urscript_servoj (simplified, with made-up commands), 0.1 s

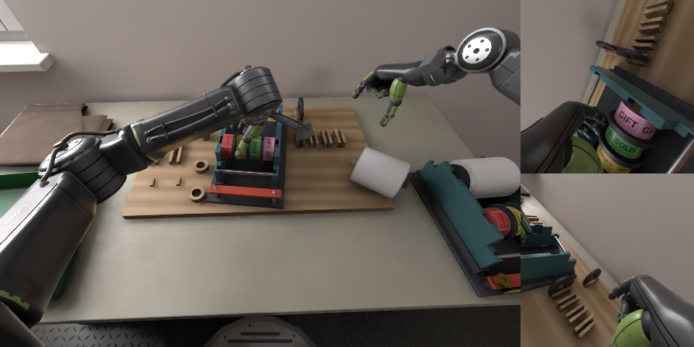R joints 83 57 -77 82 99 -53 -4, 593 -266 176, 2 23 -97, 88 47 12, 59, tips 15 -4 124, 15 97 125, 6 44 74, -10 40 66, -22 39 60. L joints 71 13 -70 92 34 -100 38, 536 35 118, 1 40 -92, -95 30 12, 70, tips 16 -5 125, 21 -94 126, 4 -86 126, -13 -88 122, -28 -60 109. Torso joints 343. Base. Head 0 52. Camera 99 -2 545, 62 0 -79, 0 -100 0
right: servoj([1.4443, 0.9888, -1.3432, 1.4325, 1.7276, -0.9222, -0.0763])
right: rq_move(97)
right: set_thumb([0.015, -0.004, 0.124])
right: set_index([0.015, 0.097, 0.125])
right: set_middle([0.006, 0.044, 0.074])
right: set_ring([-0.010, 0.040, 0.066])
right: set_little([-0.022, 0.039, 0.060])
left: servoj([1.2339, 0.2216, -1.2187, 1.6060, 0.5926, -1.7533, 0.6705])
left: rq_move(70)
left: set_thumb([0.016, -0.005, 0.125])
left: set_index([0.021, -0.094, 0.126])
left: set_middle([0.004, -0.086, 0.126])
left: set_ring([-0.013, -0.088, 0.122])
left: set_little([-0.028, -0.060, 0.109])
set_torso([0.343])
set_base([0.000, 0.000, 0.0000])
set_head([-0.0011, 0.9005])

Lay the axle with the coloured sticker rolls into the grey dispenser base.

right: servoj([1.4606, 0.8992, -1.4303, 1.4786, 1.5271, -0.8449, 0.2928])
right: rq_move(98)
right: set_ring([-0.010, 0.040, 0.065])
right: set_little([-0.021, 0.039, 0.059])
left: servoj([1.2819, 0.2472, -1.1649, 1.6431, 0.6524, -1.7927, 0.6348])
left: rq_move(18)
left: set_thumb([0.015, 0.004, 0.124])
left: set_index([0.021, -0.101, 0.125])
left: set_middle([0.004, -0.097, 0.126])
left: set_ring([-0.013, -0.097, 0.121])
left: set_little([-0.028, -0.092, 0.108])
set_base([0.000, 0.000, -0.0001])
